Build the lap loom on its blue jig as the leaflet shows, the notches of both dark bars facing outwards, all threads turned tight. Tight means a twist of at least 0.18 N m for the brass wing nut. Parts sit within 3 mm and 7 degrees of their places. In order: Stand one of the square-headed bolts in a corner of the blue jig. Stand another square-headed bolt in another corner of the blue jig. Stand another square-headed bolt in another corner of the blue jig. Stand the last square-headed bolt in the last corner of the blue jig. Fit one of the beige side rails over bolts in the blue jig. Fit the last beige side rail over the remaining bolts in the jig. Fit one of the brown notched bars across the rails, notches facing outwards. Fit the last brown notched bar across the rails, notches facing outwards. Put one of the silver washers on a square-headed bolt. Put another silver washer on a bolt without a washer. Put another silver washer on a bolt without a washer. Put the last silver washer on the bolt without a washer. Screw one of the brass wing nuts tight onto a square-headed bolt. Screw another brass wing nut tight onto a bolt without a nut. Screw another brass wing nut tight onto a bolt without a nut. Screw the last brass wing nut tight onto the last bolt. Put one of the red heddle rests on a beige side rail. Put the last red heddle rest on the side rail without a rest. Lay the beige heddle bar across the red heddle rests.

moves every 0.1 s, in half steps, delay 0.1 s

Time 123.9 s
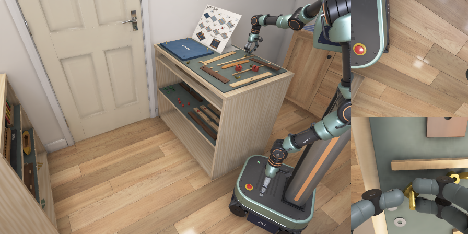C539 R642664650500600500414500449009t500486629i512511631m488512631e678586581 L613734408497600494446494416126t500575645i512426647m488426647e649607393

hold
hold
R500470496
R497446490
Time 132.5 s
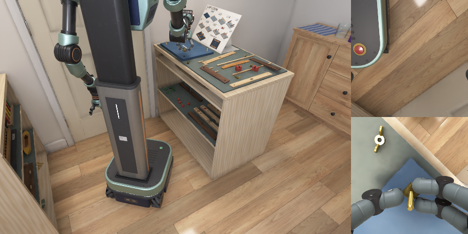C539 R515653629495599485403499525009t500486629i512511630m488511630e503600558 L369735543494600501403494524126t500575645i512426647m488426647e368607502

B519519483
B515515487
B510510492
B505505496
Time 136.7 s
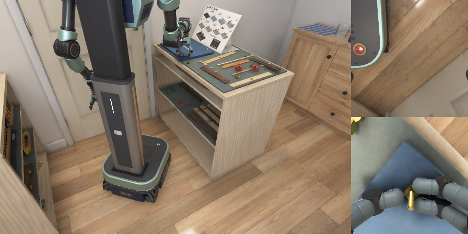C539 R515665633503600500404503527009t500486629i512511630m488512630e495607556 L365735556494600501405494529126t500575645i512426647m488426647e361607517

Rt500501499m500499500
Rt500499500i500501500m500501500
Rt500498500i500502500m500502500
Rt500496501i500504500m500504500
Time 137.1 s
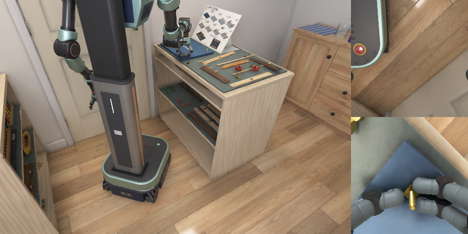C539 R515665633503600500404503527009t500486629i512511631m488512631e495607556 L365735556494600501405494529126t500575645i512426647m488426647e361607517

Rt500496500i500505500m500505500
hold
Rt500499500
hold
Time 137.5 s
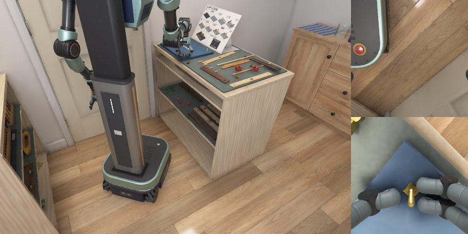C539 R515665633503600500404503527018t500481629i512516631m488517631e495607556 L365735556494600501405494529126t500575645i512426647m488426647e361607517

R500492498
R500482498
R500468498
R500456498
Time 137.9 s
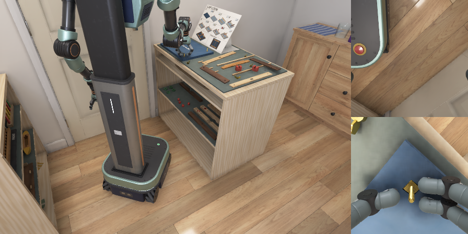C539 R515663633503600500404503527018t500481629i512517631m488517631e494607556 L365735556494600501405494529126t500575645i512426647m488426647e361607517

R500458498
R500466498
R500480498
R500490498
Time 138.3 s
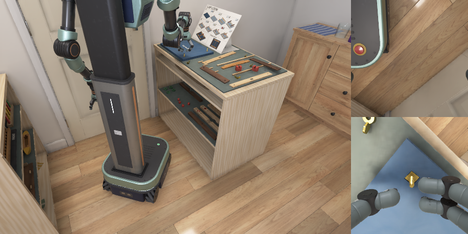C539 R515655633503600500404503527018t500481629i512517631m488517631e494606556 L365735556494600501405494529126t500575645i512426647m488426647e361607517

hold
hold
R522496482500504500500t500498500i500502500m500502500
R546496463500510500500t500490500i500511500m500510500
R570496444500514500500t500487500i500514500m500514500
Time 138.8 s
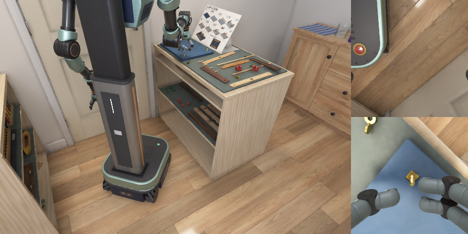C539 R517655632503600500404503528019t500481629i512517631m488517631e495607556 L365735556494600501405494529126t500575645i512426647m488426647e361607517

R586498435500518502500
R593498428500520502500
R591498430502518500500
R593498430502518500500
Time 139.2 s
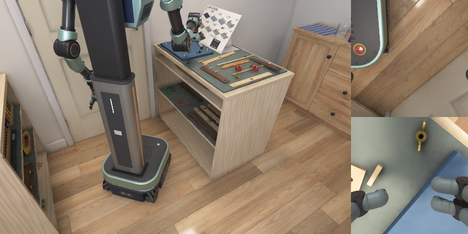C539 R533654620503600500408503540044t500469629i512530631m488530631e509609545 L365735556494600501405494529126t500575645i512426647m488426647e361607517

R593498430500520500500
R591498428500520502500
R589498430500518502500
R591498428500518500500
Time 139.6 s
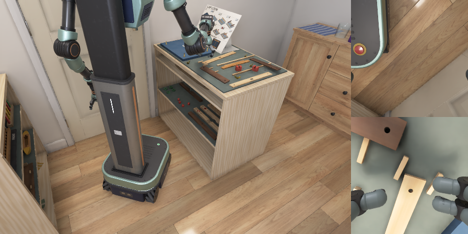C539 R552654605502600500414502552046t500468629i512531631m488531631e528605530 L365735556494600501405494529126t500575645i512426647m488426647e361607517

R591498430500520500500
R591498430500520500500
R591498430500520502500
R591498428500518502500
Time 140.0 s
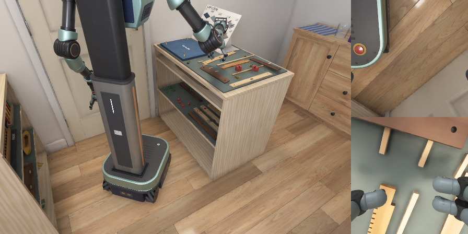C539 R570654591502600500422502563046t500468629i512531631m488531631e544595516 L365735556494600501405494529126t500575645i512426647m488426647e361607517

R589498430500518500500
R589498430500518500500
R591498430500520500500
R591498430500520500500
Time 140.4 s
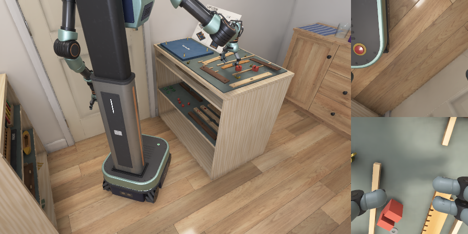C539 R589655577501600500431501573046t500468629i512531631m488531631e555581506 L365734556494600501405494529126t500575645i512426647m488426647e361607517

R589498430500520500500
R585498433500518500500
R584498435500516500500
R570496444500514500500
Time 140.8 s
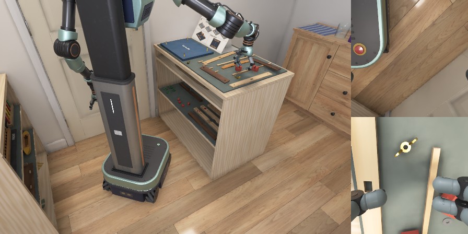C539 R608655562500600500442500581046t500468629i512531631m488531631e560572504 L365734556494600501405494529126t500575645i512426647m488426647e361607517

R554496458500512500500
R530496477
R509498491500502498500
R500498498
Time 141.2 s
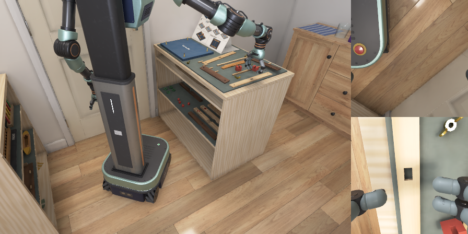C539 R620654553499600500449499586046t500468629i512531631m488531631e561571506 L365734556494600501405494529126t500575645i512426647m488426647e361607517

hold
hold
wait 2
R496498500
R494496501
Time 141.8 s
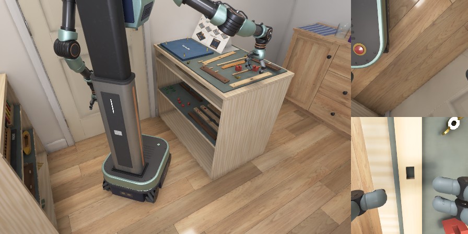C539 R620654553500600500449500586046t500468629i512531631m488531631e561570506 L365734556494600501405494529126t500575645i512426647m488426647e361607517

hold
hold
hold
R498518500
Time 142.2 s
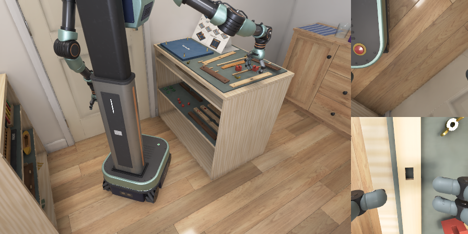C539 R619654553500600500449500586046t500468629i512531631m488531631e561570505 L365734556494600501405494529126t500575645i512426647m488426647e361607517

R500540500500502500500
R498554500
R498554500
R498546500
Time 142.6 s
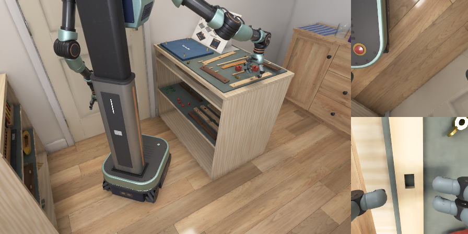C539 R619663553500600500450500586046t500468629i512531631m488531631e559576510 L365734556494600501405494529126t500575645i512426647m488426647e361607517

R498534500
R498518498
hold
hold
